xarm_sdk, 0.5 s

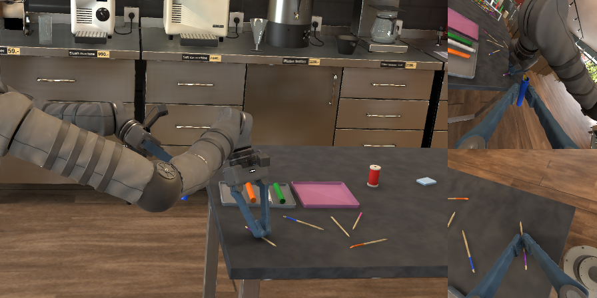R 629 -391 17, 3 -50 -87, -100 -3 -1, 0. L 530 -221 119, 32 -89 -32, -71 -45 53, 14. Camera -271 -1370 699, 58 74 -35, 80 -60 7
right.set_servo_cartesian([629.2, -391.5, 16.6, -179.2, -29.8, -88.4])
right.set_gripper_position(0)
left.set_servo_cartesian([530.0, -220.8, 119.3, 121.0, -51.4, -5.2])
left.set_gripper_position(93)

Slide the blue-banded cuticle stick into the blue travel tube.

right.set_servo_cartesian([619.7, -393.9, 24.1, -179.9, -29.8, -88.3])
left.set_servo_cartesian([530.3, -221.3, 118.9, 121.0, -51.4, -5.2])
left.set_gripper_position(1)
